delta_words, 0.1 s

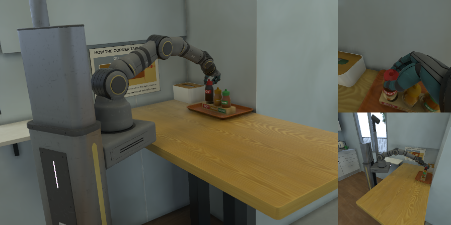R 188 318 1712, -29 76 59, 90 1 43, 29, tips 12 16 104, 17 57 105, 3 58 105. Base. Camera 414, -2 26 96, 100 6 0

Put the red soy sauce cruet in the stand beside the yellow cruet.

R right 2 down 4 tipnear 1 tipright 1 close 15t503528492i500484494m500490496 B500500500
